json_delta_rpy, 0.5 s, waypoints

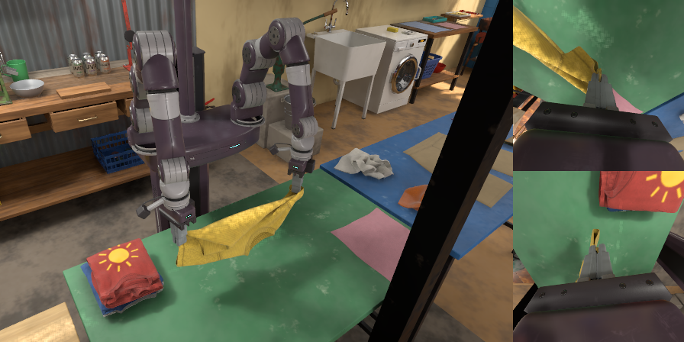R 385 -266 1000, 2 0 -100, -98 -17 -2, 5. L 384 163 1002, 3 -1 -100, -50 87 -2, 3. Base. Camera 1072 -572 1709, -65 53 -55, 60 80 6

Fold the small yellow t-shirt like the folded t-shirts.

{"right": {"position": {"x": 80.9, "y": 27.6, "z": -4.0}, "rotation": {"roll": -0.2, "pitch": -5.5, "yaw": 0.3}, "grip": 0.02}, "left": {"position": {"x": 83.8, "y": 22.5, "z": -2.0}, "rotation": {"roll": 0.5, "pitch": -5.5, "yaw": 0.2}, "grip": 0.00}, "base": {"forward": 0.5, "left": -0.1, "turn_left": 0.0}}
